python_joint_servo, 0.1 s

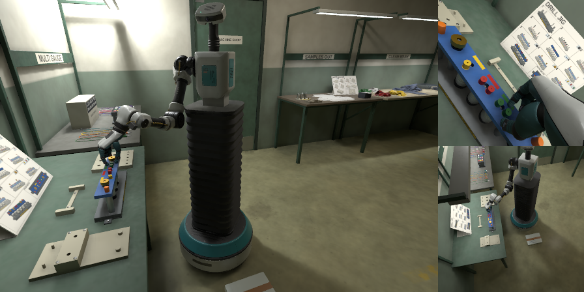R joints 28 -2 82 -21 -76 29, 585 -272 123, 2 -1 -100, 86 -50 3, 12, tips 15 28 124, 15 66 126, 7 44 69, -10 40 61, -22 39 55. Torso joints 459. Base. Camera 1258 470 555, -87 -31 -38, -33 94 0
arm.servo_j([0.492, -0.031, 1.424, -0.362, -1.326, 0.515])
arm.gripper.move(0.012)
arm.move_thumb(0.015, 0.028, 0.124)
arm.move_index(0.015, 0.066, 0.126)
arm.move_middle(0.007, 0.044, 0.069)
arm.move_ring(-0.010, 0.040, 0.061)
arm.move_little(-0.022, 0.039, 0.055)
torso.move(0.459)
base.move(0.000, 0.000, 0.000)

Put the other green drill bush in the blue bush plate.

arm.servo_j([0.499, -0.032, 1.446, -0.361, -1.352, 0.505])
arm.move_index(0.015, 0.065, 0.126)
arm.move_middle(0.006, 0.044, 0.071)
arm.move_ring(-0.010, 0.040, 0.063)
arm.move_little(-0.021, 0.040, 0.058)
